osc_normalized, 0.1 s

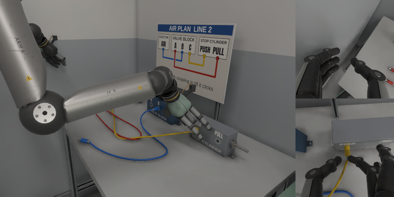R 515 -554 80, 49 -27 -83, -42 -91 5, 12, tips 0 -16 143, 23 78 145, 0 14 146, -23 78 145. L 578 274 213, 63 11 -77, 16 -99 -1, 24, tips 0 22 145, 23 -20 147, 0 -20 147, -23 -20 147. Base. Camera -153 -786 431, 80 50 -34, 53 -85 2

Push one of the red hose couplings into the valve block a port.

[0.006, 0.143, 0.011, 0.011, 0.007, 0.111, 0.63, 0.000, 0.000, 0.000, 0.000, 0.011, -0.008, 0.000, 0.000, 0.000, 0.000, 0.011, -0.008, -0.001, 0.002, 0.000, 0.000, 0.000, 0.000, 0.60, 0.000, 0.000, 0.000, 0.000, 0.000, 0.000, 0.000, 0.000, 0.000, 0.000, 0.000, 0.000, 0.000, 0.000, 0.000]
